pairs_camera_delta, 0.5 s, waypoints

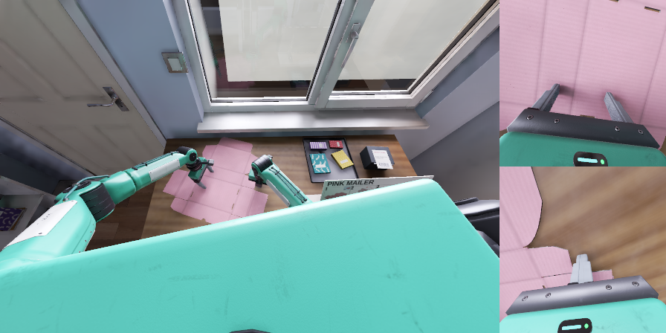R 53 98 928, 0 49 87, 96 25 -14, 0. L -224 65 941, 26 55 79, -29 83 -48, 90. Base. Head -12 60. Camera 865, 0 -50 -87

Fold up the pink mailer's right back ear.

R: position x=-17 y=-5 z=+4 rotation rx=-0.1 ry=-0.2 rz=-0.4 grip=+1 | L: position x=+0 y=+7 z=+11 rotation rx=-0.2 ry=-0.1 rz=+0.1 grip=+1 | base forward=+0 left=+0 turn_left=+0.0
